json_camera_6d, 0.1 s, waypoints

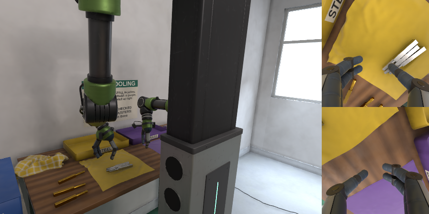R -87 213 1113, -8 95 31, -26 -32 91, 30, tips 0 -24 145, 12 23 147, -12 23 146. L -277 244 955, -4 98 21, 96 10 -27, 54, tips 0 36 145, 12 -35 147, -12 -35 147. Base. Camera 1344, 4 -98 -21
{"right": {"position": [-0.087, 0.213, 1.113], "rotation": [-0.962, 0.009, -0.272, -0.260, -0.318, 0.912], "gripper": 0.030, "thumb": [0.000, -0.024, 0.145], "index": [0.012, 0.023, 0.147], "middle": [-0.012, 0.023, 0.146]}, "left": {"position": [-0.277, 0.244, 0.955], "rotation": [0.287, -0.190, 0.939, 0.957, 0.098, -0.273], "gripper": 0.054, "thumb": [0.000, 0.036, 0.145], "index": [0.012, -0.035, 0.147], "middle": [-0.012, -0.035, 0.147]}, "base": [0.000, 0.000, 0.000]}

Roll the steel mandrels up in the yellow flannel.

{"right": {"position": [-0.072, 0.216, 1.104], "rotation": [-0.901, 0.042, -0.432, -0.419, -0.347, 0.839], "gripper": 0.031, "thumb": [0.000, -0.024, 0.145], "index": [0.012, 0.023, 0.147], "middle": [-0.012, 0.023, 0.147]}, "left": {"position": [-0.254, 0.247, 0.951], "rotation": [0.473, -0.167, 0.865, 0.880, 0.132, -0.455], "gripper": 0.054, "thumb": [0.000, 0.036, 0.145], "index": [0.012, -0.035, 0.147], "middle": [-0.012, -0.035, 0.147]}, "base": [-0.001, 0.000, 0.001]}
